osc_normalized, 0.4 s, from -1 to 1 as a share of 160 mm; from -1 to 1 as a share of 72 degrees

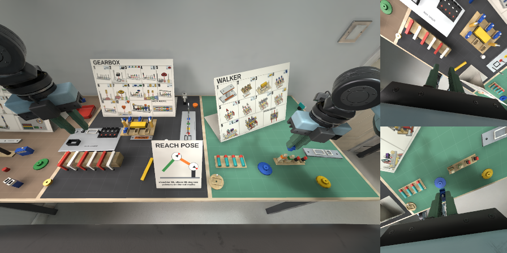R 420 -341 953, 0 0 -100, -22 -98 0, 11. L 433 328 1025, 1 0 -100, 41 -91 1, 24. Base. Head 0 49. Camera 192 0 1306, 66 0 -76, 0 -100 0

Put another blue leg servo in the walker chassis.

[0.000, 0.000, 0.000, 0.000, 0.000, 0.000, 1.00, 0.000, 0.000, 0.000, 0.000, 0.000, 0.000, 0.56, 0.056, 0.379, 0.001, 0.000, 0.000]
